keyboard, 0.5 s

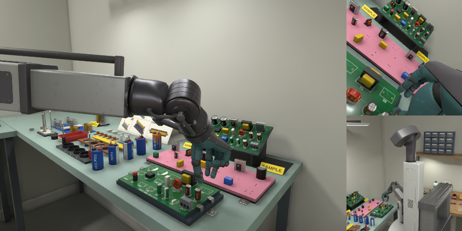R 83 247 514, 0 100 1, 68 -1 73, 27, tips 15 27 122, 24 69 123, 7 69 123, -9 30 74, -18 31 67. Base. Camera 312, 0 18 98, 100 0 0

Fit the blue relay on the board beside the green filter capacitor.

> d72 f11 w71 ring 0 1 3 little 0 1 1
